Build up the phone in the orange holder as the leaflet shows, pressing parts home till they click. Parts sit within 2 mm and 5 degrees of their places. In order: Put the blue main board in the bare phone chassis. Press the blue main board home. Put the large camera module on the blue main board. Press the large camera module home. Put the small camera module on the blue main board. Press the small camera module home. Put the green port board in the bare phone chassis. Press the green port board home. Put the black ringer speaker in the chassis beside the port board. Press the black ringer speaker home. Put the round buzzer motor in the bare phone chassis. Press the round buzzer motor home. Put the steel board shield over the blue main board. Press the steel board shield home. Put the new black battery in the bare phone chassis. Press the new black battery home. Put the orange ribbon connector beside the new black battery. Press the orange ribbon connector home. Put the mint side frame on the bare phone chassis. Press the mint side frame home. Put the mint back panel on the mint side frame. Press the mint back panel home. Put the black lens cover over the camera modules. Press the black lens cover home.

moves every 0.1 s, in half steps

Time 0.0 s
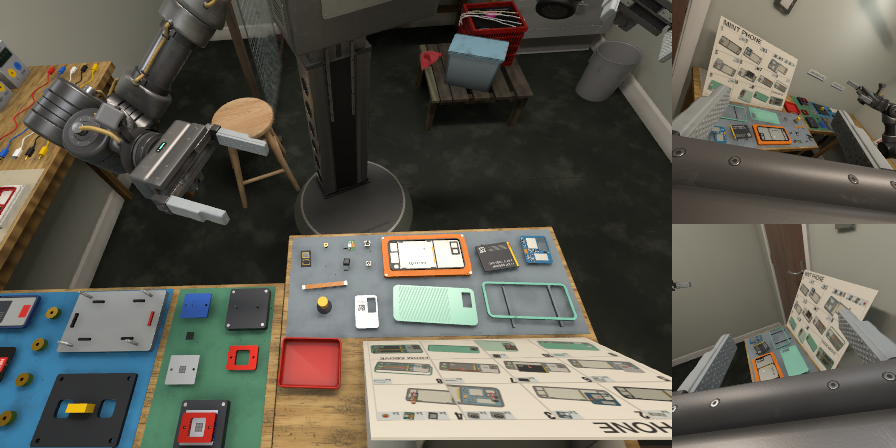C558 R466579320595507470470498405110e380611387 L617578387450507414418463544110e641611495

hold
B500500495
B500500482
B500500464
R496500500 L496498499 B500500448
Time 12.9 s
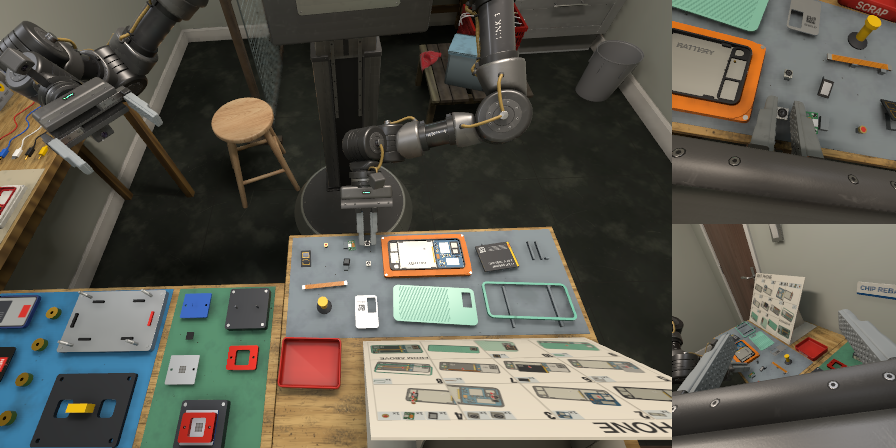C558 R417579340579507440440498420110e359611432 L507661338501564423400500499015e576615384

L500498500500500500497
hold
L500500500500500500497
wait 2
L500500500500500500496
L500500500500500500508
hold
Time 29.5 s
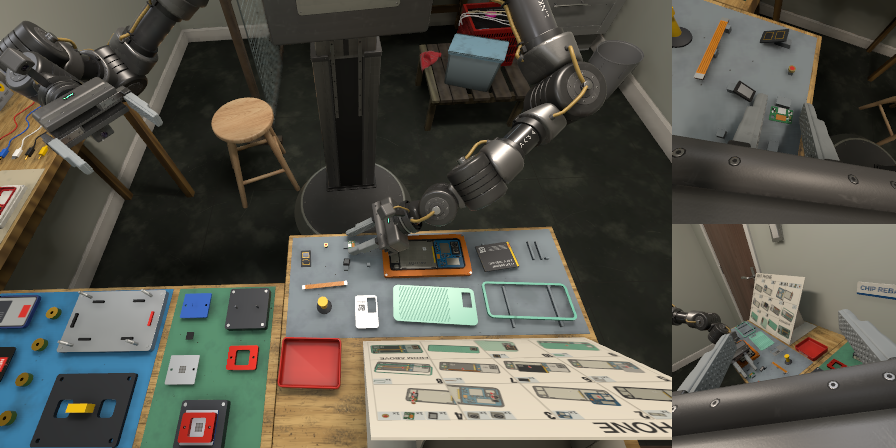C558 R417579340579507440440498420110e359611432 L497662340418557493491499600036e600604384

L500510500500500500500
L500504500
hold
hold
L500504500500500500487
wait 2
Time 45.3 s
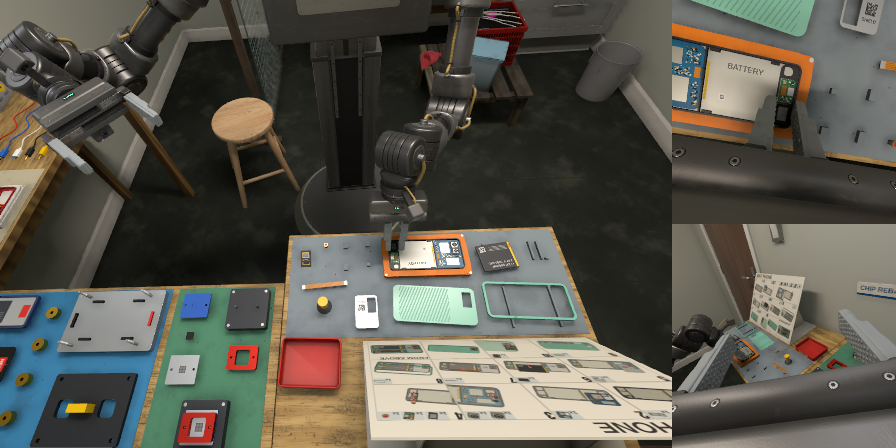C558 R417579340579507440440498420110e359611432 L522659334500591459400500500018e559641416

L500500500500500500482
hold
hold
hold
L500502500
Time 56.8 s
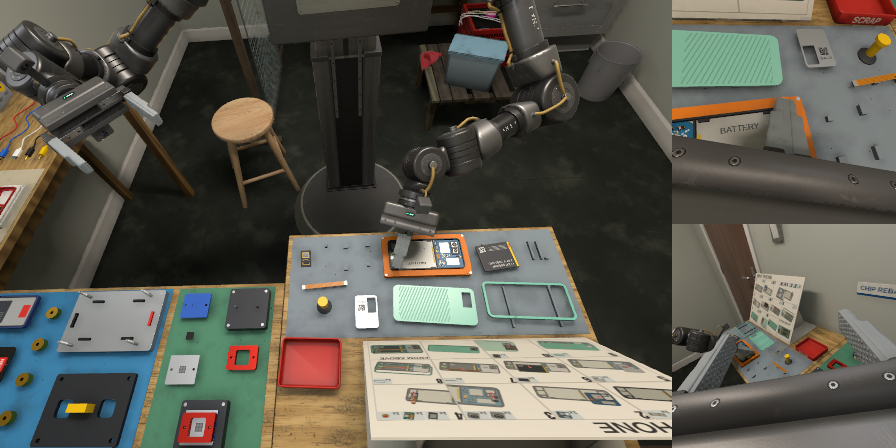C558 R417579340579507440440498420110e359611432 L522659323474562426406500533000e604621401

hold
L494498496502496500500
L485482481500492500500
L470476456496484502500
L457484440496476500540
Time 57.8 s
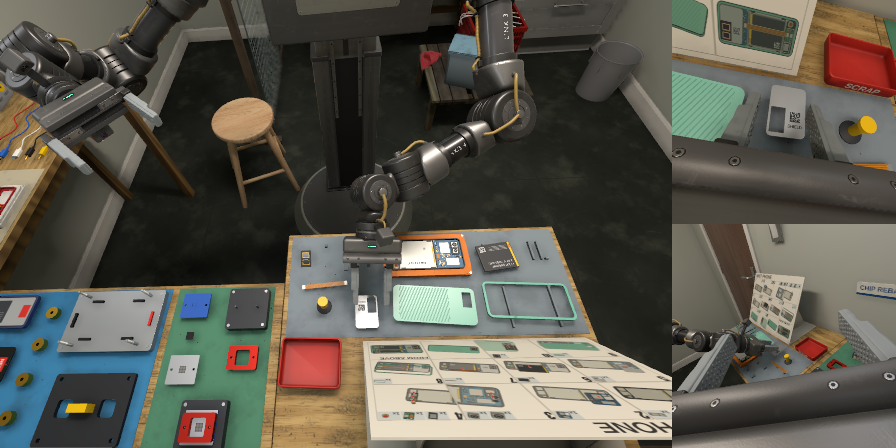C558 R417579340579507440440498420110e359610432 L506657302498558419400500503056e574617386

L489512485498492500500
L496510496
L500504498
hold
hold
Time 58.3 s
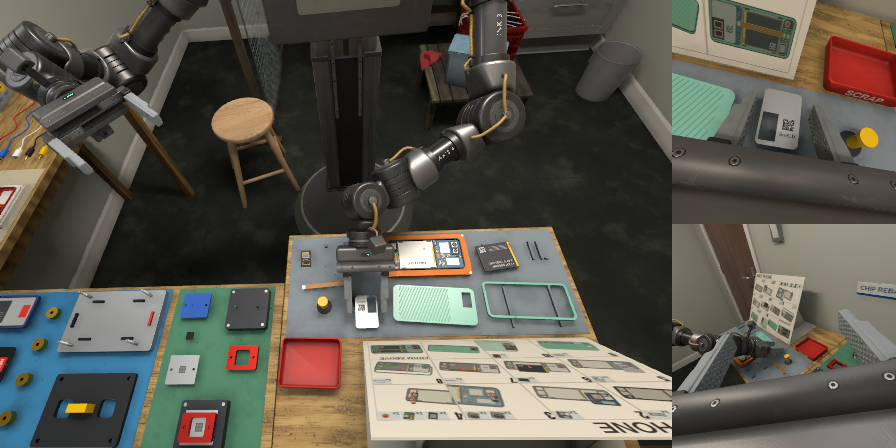C558 R417579340579507440440498420110e359611432 L505659300500558418400500499057e570617385

L500510502
L500518502500500500486
L500514502
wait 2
L502502500
hold
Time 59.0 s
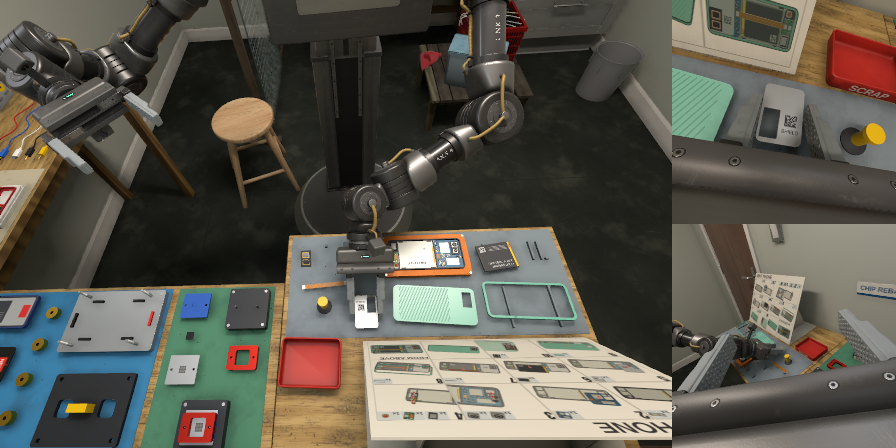C558 R417579340579507440440498420110e359611432 L505661300500557418400500499045e570617385

hold
L506488502
L514474509
L539464524e552502509
L566468542e581504518
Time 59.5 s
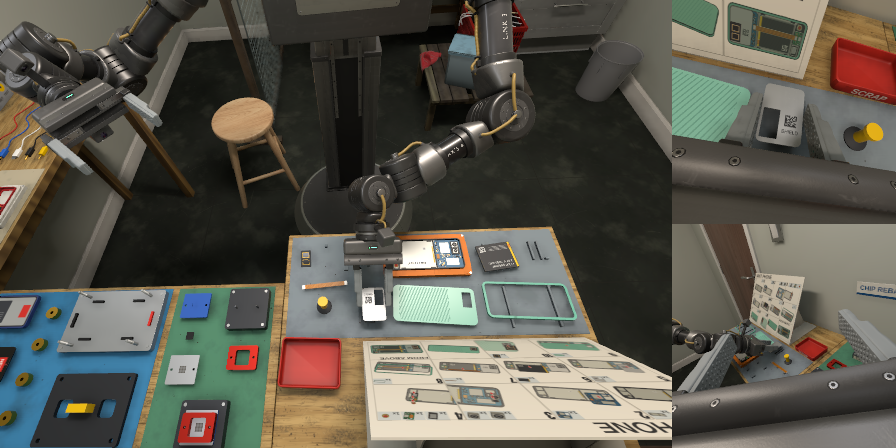C558 R416579340579507440440498420110e359610432 L509657302500558418400500499045e576617386

L583476554e599500523
L591484557e603494527
L593492559e602488531
L591496559e598480531
L591500559e594472533
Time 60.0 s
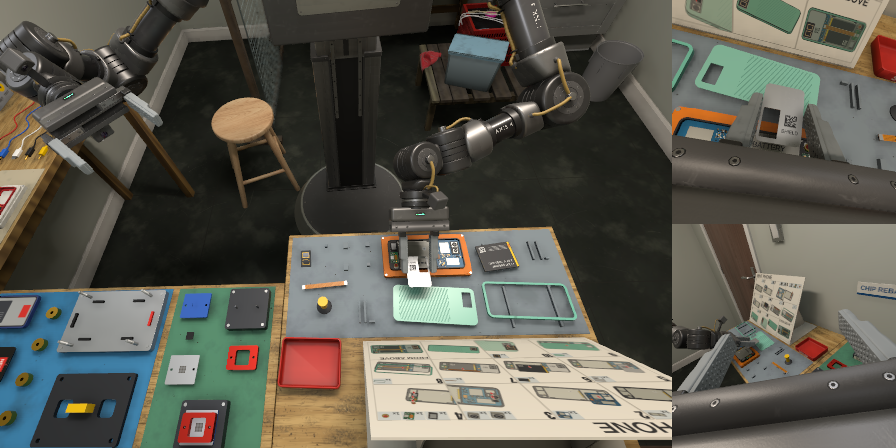C558 R417579340579507440440498420110e359611432 L534653319500557418400500499045e602615393

L591504559e590464531
L583510552e577462526
L570514544e559466521
L545516528e533480514
L521516513e512492505
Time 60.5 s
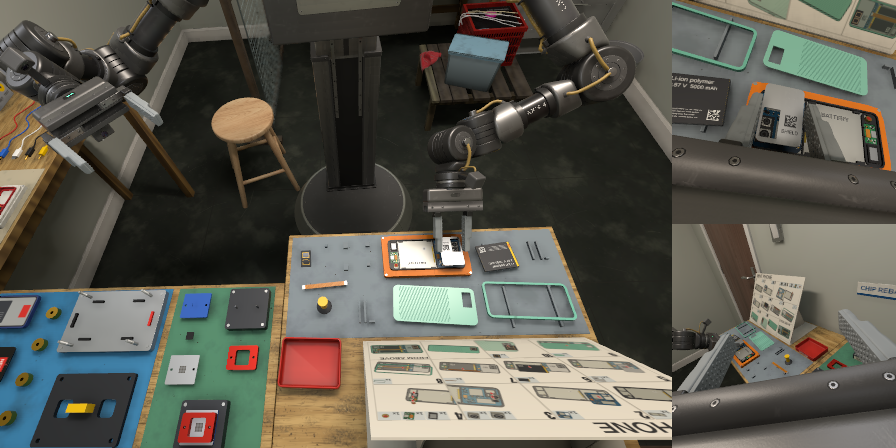C558 R417579340579507440440498420110e359610432 L552656331500557418400499499045e621606400

L508510504e502500500
hold
hold
L500500500
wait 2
R514504499502502502500
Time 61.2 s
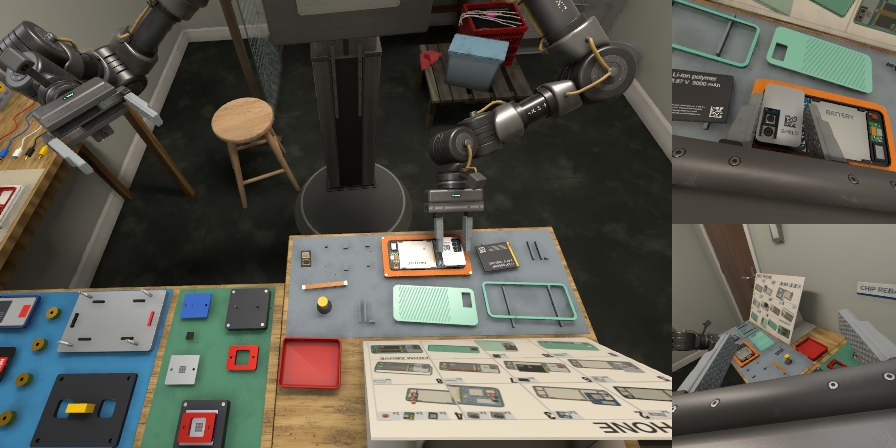C558 R417579340579507440440498420110e359611432 L552657331500557418400500499045e621606400

R532512496504504502460
R556528493508508504460
R579544490512512507460
R591552489512512509460
R591556489512512509460
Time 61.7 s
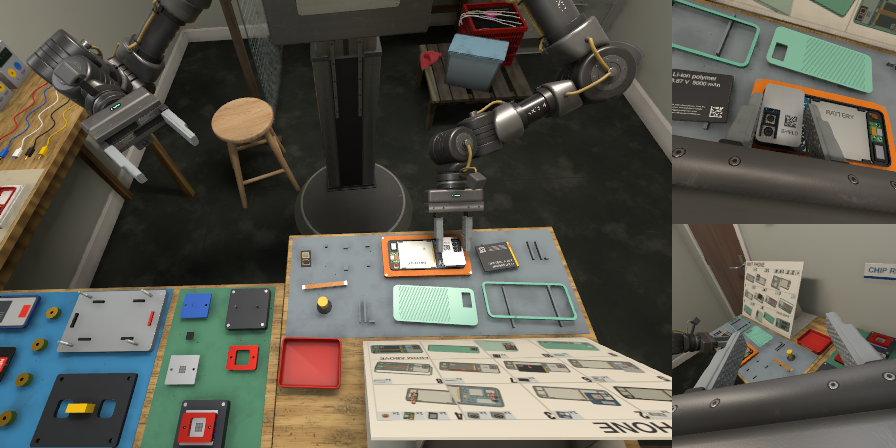C558 R433587338574515435434500425078e364616427 L552657331500558418400500499045e621606400

R593558489512514509460e554538455
R593558489512514509466e563538449
R593556491514512509500e567536447
R593558491514512509500
R591558489511514511500
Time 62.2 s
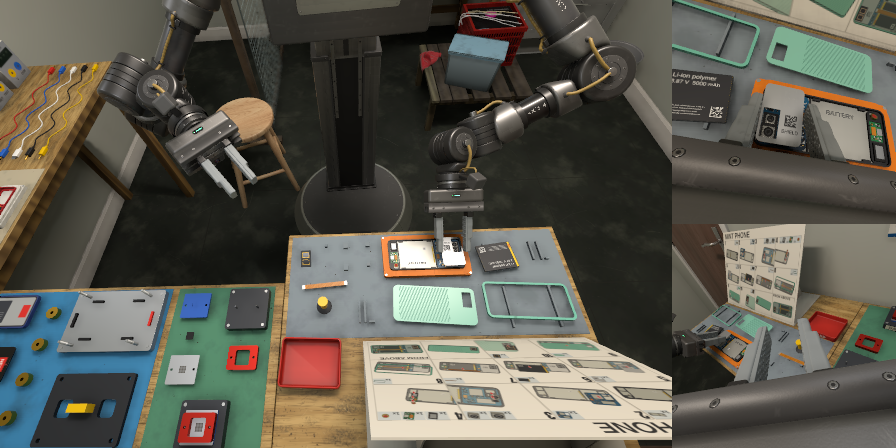C558 R456601335565527429426503433030e381626414 L552657331500558418400500499045e621606400

R589560489513514511500
R587558489514512509500
R589560491512512509500
R591562491512514509500
R587558491512514509500
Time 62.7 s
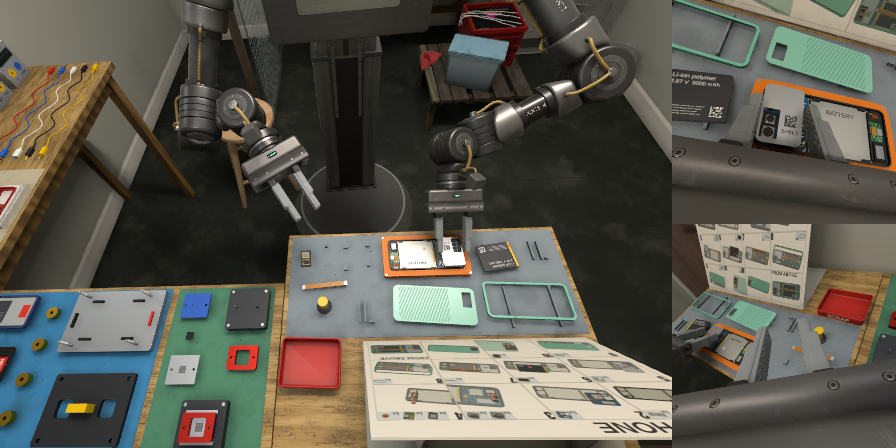C558 R483619331552542426417503444030e409637408 L552657331500558418400500499045e621606400

R573550492510512507500
R558544493510510507500
R550540493508508506500
R550538493508508504500e491494485
R552544493508510504500e467476450
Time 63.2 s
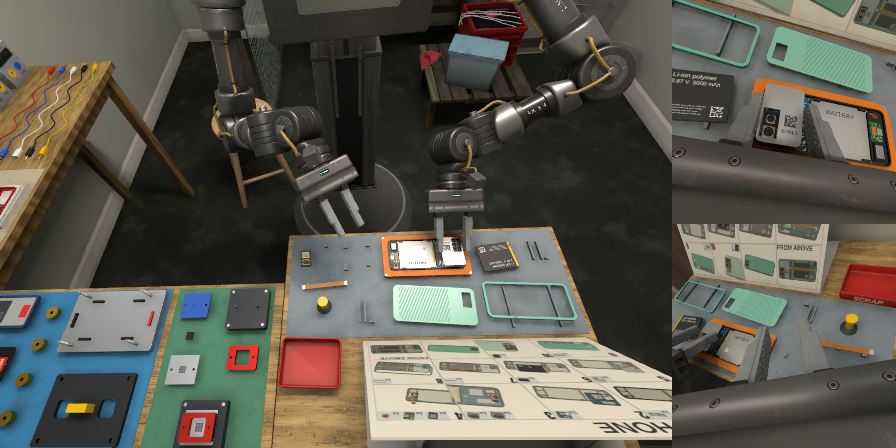C558 R501631330543551426413503451030e427643413 L552657331500557418400500499045e621606400

R551548491508510506500e478464433 L500500500
R561558491510510507500e498454416
R571564490510512509500e526452417
R569570492510514509500
R560566495510512507500
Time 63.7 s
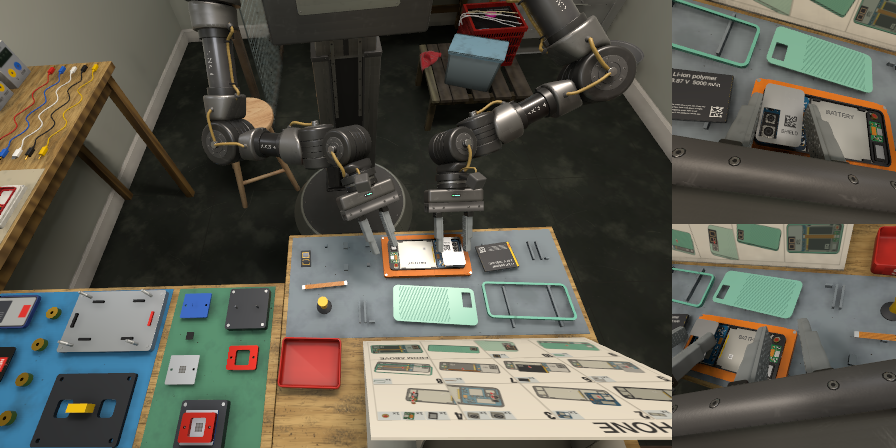C558 R518647327531560427408501461030e430632394 L552657331500558418400500499045e621606400

R538552498508508504500
R518538501506504502500
R504520500
hold
hold
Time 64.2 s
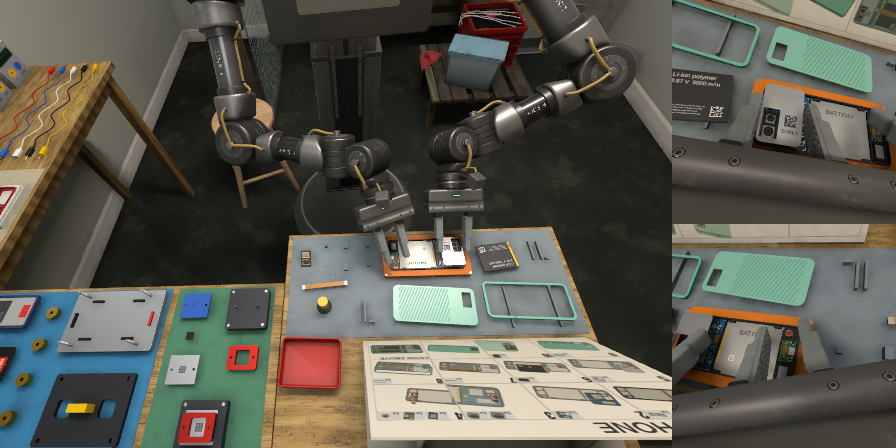C558 R523656326527564428406500465030e437632393 L552657331500558418400500499045e621606400

R502504500500500500470
R502510500
R502510500
R500510500
R500508500
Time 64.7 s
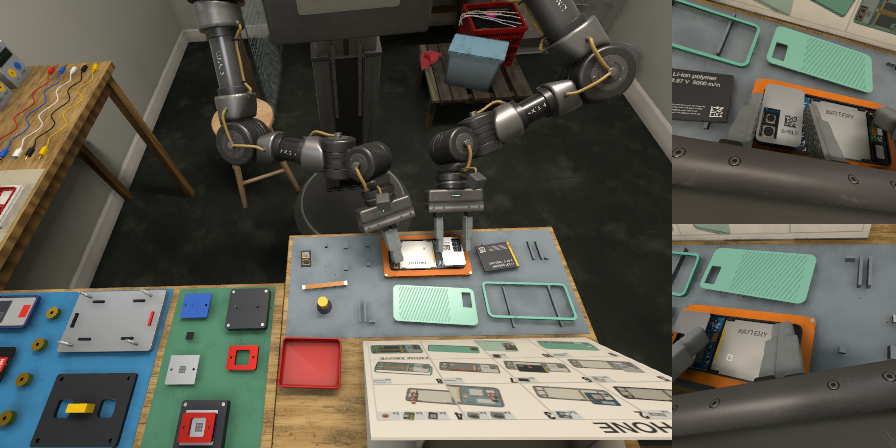C558 R523658326527564428406500465000e437632394 L552657331500558418400500499045e621606400

R498506500
R498504498
R500502496
R500500496
R500500496
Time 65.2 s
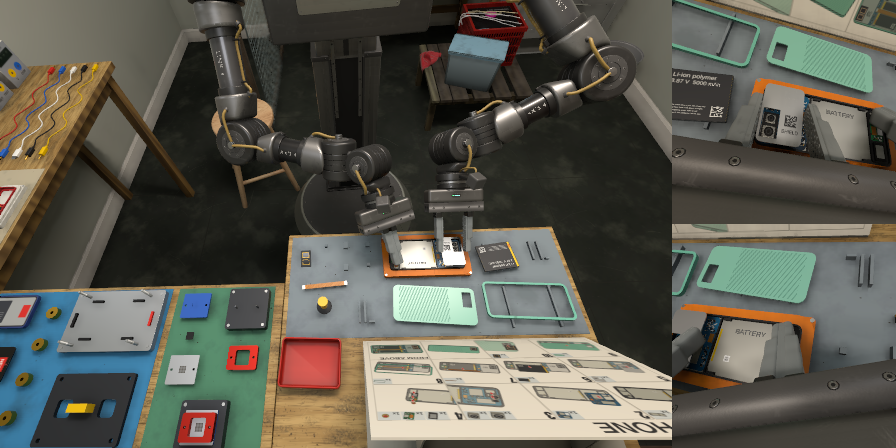C558 R523659326527564428406500465000e437632394 L552657331500558418400500499045e621606400

R500500496
R500500496
R498502496
R498506498
hold
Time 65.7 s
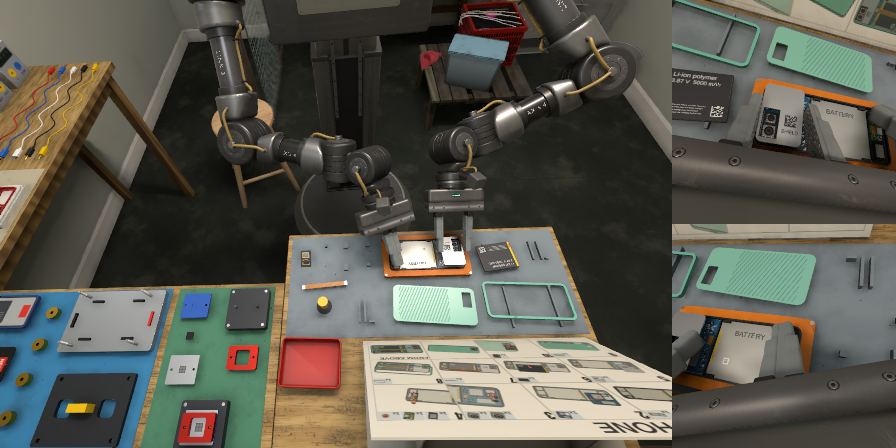C558 R523659325527564428406500465000e438632394 L552657331500557418400500499045e621606400

hold
R500498498
R500492500500500502528
R500484504
R499484510
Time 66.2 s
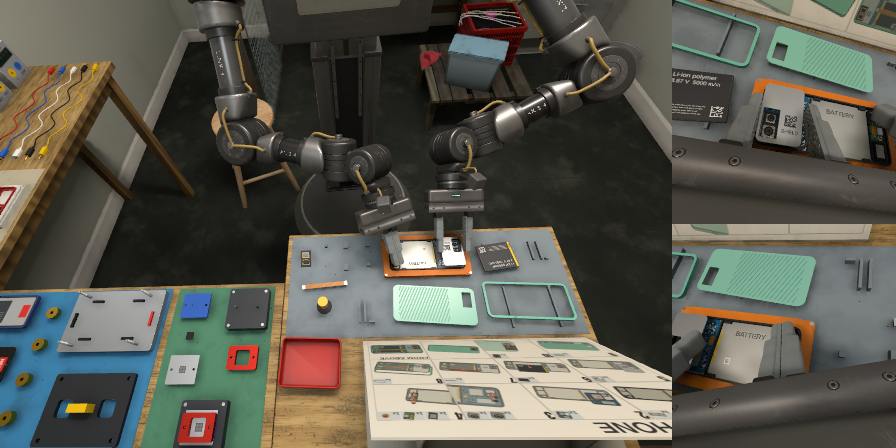C558 R523657325527564428406500465006e437632393 L552657331500558418400500499045e621606400

R499488510
hold
hold
hold
hold
hold
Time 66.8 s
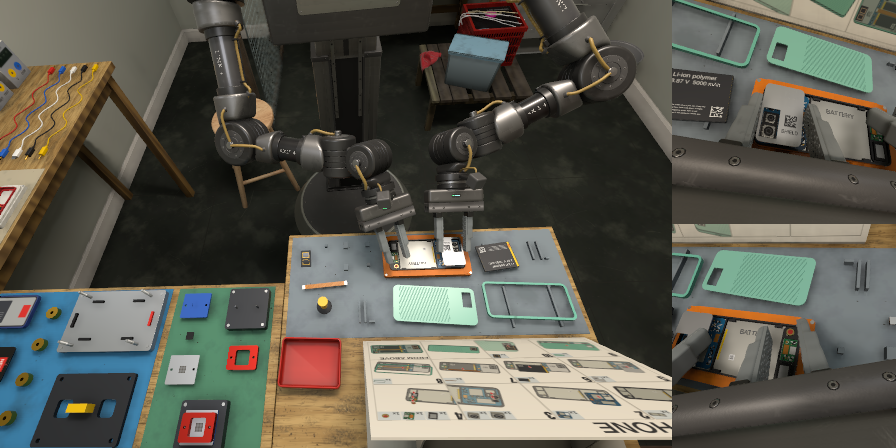C558 R523656326527564428406500465028e437631393 L552657331500558418400500499045e621606400

R499502490500500500472
R499506484e509510513
R501508488502500498500e509510513
R500508496e502504506
R498506500500500500500e500500502
